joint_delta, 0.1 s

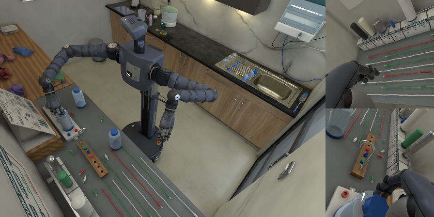R joints 82 57 -91 84 114 -55 -50, 575 -266 1062, 0 -1 -100, 40 92 -1, 39, tips 14 17 124, 25 71 126, 6 72 126, -10 40 62, -21 40 56. L joints 106 107 -85 137 74 -83 49, 359 429 1211, 0 0 -100, -94 -34 0, 96, tips 15 12 123, 21 -106 124, 4 -106 125, -13 -107 122, -28 -104 102. Torso joints 829. Base. Camera 915 701 2079, -60 -31 -74, -56 82 11

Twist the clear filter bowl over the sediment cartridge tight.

R526540455596349606799485t503530492i497484495m500481494r500500497l500500499 L500500500501499500501500 B500500500
